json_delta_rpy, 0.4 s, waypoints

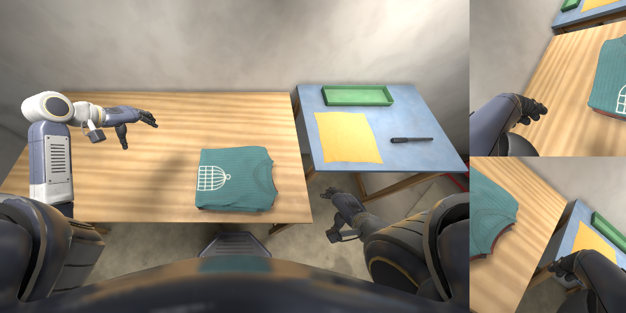R 219 -303 1022, -1 0 -100, 100 0 -1, 96, tips 15 -12 123, 21 104 125, 4 106 125, -12 107 121, -28 104 102. L 452 317 1122, 0 0 -100, -76 65 0, 96, tips 15 12 123, 21 -106 124, 4 -106 126, -13 -107 121, -28 -104 102. Base. Head 0 62. Camera 96 0 1636, 47 0 -88, 0 -100 0

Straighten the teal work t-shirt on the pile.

{"done": true}
